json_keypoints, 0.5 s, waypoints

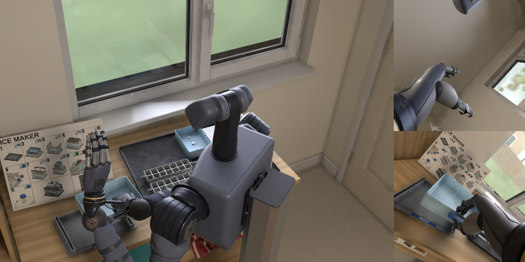R 430 49 135, 21 -10 -97, 87 -43 23, 12, tips 15 35 124, 24 62 125, 6 62 126, -10 43 56, -22 42 51. L 392 168 589, 73 -49 47, 56 4 -83, 96, tips 15 12 123, 21 -106 124, 4 -106 125, -13 -107 122, -28 -104 102. Base. Camera -402 930 1532, 39 -66 -64, -85 -53 3
{"right": {"points": [404.4, 61.2, 251.6, 415.7, 56.0, 131.2, 443.5, 42.1, 138.6], "thumb": [14.7, 35.1, 123.9], "index": [23.8, 61.9, 125.5], "middle": [6.4, 62.3, 126.1], "ring": [-9.7, 42.8, 56.1], "little": [-22.0, 41.9, 50.7]}, "left": {"points": [304.5, 227.5, 532.6, 424.6, 170.4, 540.6, 360.2, 166.2, 637.0], "thumb": [15.1, 12.0, 123.1], "index": [21.1, -105.7, 124.2], "middle": [4.0, -106.2, 125.3], "ring": [-12.5, -106.9, 121.6], "little": [-28.1, -104.4, 102.2]}, "base": [0.0, 0.0, 0.000]}

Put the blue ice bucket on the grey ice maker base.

{"right": {"points": [407.5, 76.3, 231.8, 424.0, 68.6, 112.8, 441.5, 60.1, 117.4], "thumb": [16.5, 49.6, 119.5], "index": [21.6, 51.6, 121.8], "middle": [5.7, 50.6, 120.4], "ring": [-9.9, 42.2, 55.9], "little": [-21.3, 41.1, 51.4]}, "left": {"points": [304.7, 227.0, 532.7, 424.8, 169.9, 540.7, 360.4, 165.6, 637.1]}, "base": [-0.1, 0.0, 0.000]}
